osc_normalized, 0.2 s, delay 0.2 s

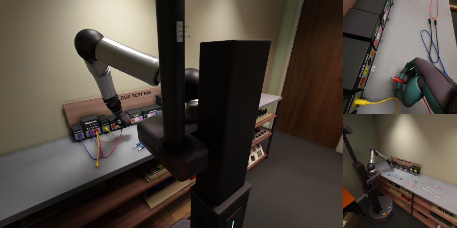R 597 107 71, 40 29 -87, -19 -90 -39, 0, tips 18 36 106, 19 56 108, 7 46 62, -10 43 56, -22 42 51. Base. Camera -328 346 515, 76 -52 -38, -58 -82 -3

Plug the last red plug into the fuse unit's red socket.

[0.079, 0.034, -0.086, 0.016, 0.003, 0.031, 1.00, 0.000, 0.000, 0.000, 0.000, 0.000, 0.000, 0.000, 0.000, 0.000, 0.000, 0.000, 0.000, 0.000, 0.000, 0.000, 0.000, 0.000, 0.000]
